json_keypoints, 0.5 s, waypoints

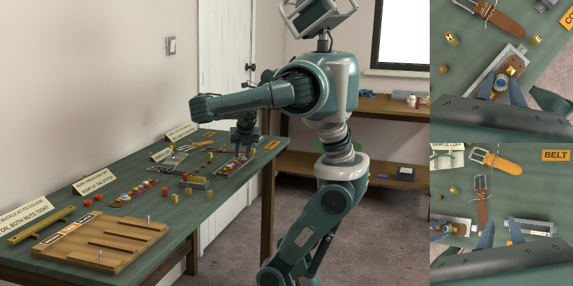R 391 -259 123, 40 15 -91, 33 -94 -2, 30. L 339 -52 38, 21 -36 -91, -87 -49 -1, 32. Base. Camera -356 1813 632, 39 -88 -27, -92 -40 0
{"right": {"points": [343.4, -276.9, 232.1, 382.6, -235.0, 123.8, 399.1, -282.2, 123.0]}, "left": {"points": [313.0, -8.3, 146.8, 316.0, -64.3, 37.6, 361.1, -39.1, 38.1]}, "base": [0.0, 0.0, 0.000]}

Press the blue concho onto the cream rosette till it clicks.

{"right": {"points": [343.3, -276.7, 231.7, 382.5, -234.7, 123.4, 399.1, -282.0, 122.7]}, "left": {"points": [313.3, -10.2, 158.3, 316.3, -66.3, 49.1, 361.4, -41.1, 49.7]}}
